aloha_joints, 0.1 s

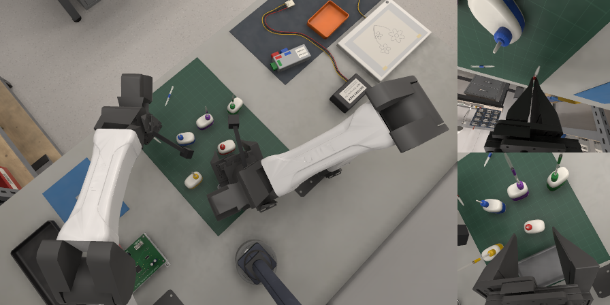R joints 71 -9 135 54 121 -91, 246 -138 872, 48 -17 -86, -31 -95 1, 68. L joints 44 36 74 51 110 51, 422 -14 846, 45 4 -89, -17 99 -4, 4. Camera 125 -22 1556, 16 -15 -97, -68 -73 0
[0.770, 0.634, 1.297, 0.887, 1.922, 0.890, 0.05, 1.244, -0.152, 2.352, 0.947, 2.103, -1.582, 0.91]

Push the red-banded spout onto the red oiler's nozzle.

[0.742, 0.547, 1.266, 0.984, 1.752, 1.001, 0.00, 1.247, -0.132, 2.383, 0.894, 2.103, -1.582, 0.91]
